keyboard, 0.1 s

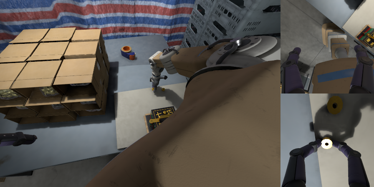R 111 740 541, 0 100 0, 11 0 -99, 21, tips 0 -20 146, 0 18 146. L -264 227 -8, 0 100 0, 67 0 74, 126, tips 0 75 146, 0 -74 147. Base. Head -48 56. Camera 775, 0 83 56, 100 0 0

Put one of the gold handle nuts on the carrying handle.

R> r15 x15 thumb 0 1 0 index 0 -1 0
